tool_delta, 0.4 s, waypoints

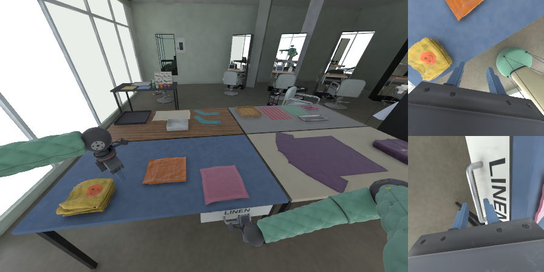R 210 864 385, -7 82 57, -9 -57 81, 34. L -382 484 416, 0 100 9, 78 6 -62, 50. Base. Head -7 33. Camera 1596, 0 55 84, 100 0 0

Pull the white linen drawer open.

R501499549500500500497 L500500500500500500500 B500500500
